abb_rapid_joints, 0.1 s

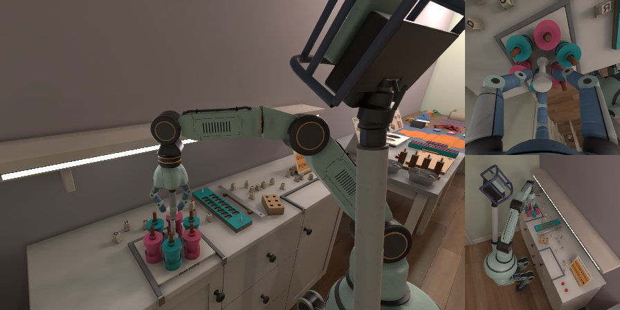R joints -52 28 60 -10 83 -166, 385 438 156, 1 0 -100, -79 -62 -1, 40, tips 0 -28 147, 24 14 146, -25 14 147. Torso joints 88. Base. Camera -152 686 573, 70 -61 -38, -64 -77 5
MoveAbsJ [-52.1,28.1,60.1,-10.4,83.5,-165.7], vmax, fine, tool0;
g_MoveTo 40.0;
Set_thumb [0.0,-28.0,146.7];
Set_index [24.1,13.6,146.4];
Set_middle [-24.6,14.0,146.8];
Set_torso [88.1];
Set_base [0.0,0.0,0.0];

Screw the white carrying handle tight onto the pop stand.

MoveAbsJ [-52.1,28.1,60.1,-10.4,83.5,-165.2], vmax, fine, tool0;
g_MoveTo 38.3;
Set_thumb [0.0,-25.5,146.7];
Set_index [22.3,12.6,146.4];
Set_middle [-22.0,12.4,146.8];
Set_base [0.0,0.2,0.0];
